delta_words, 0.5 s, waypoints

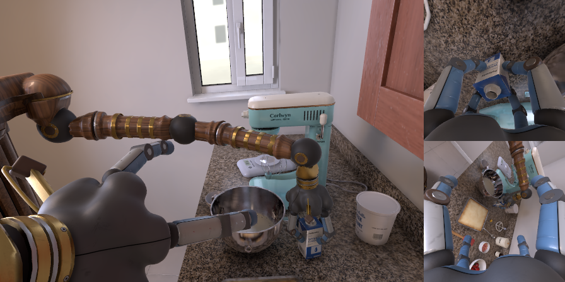R -81 230 266, 28 56 78, 96 -18 -21, 195, tips 0 -110 179, 109 0 179, 0 109 179, -109 0 179. L 256 591 602, 9 100 -2, -89 8 -45, 53, tips 0 37 178, 37 -1 178, 0 -36 178, -36 0 178. Camera 1586, -4 38 92, 100 10 0

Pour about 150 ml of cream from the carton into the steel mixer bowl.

R right 0 tipaway 0 L right 4 up 79 near 1 tipaway 0 close 15t500490496i485502494m501515494r514498494
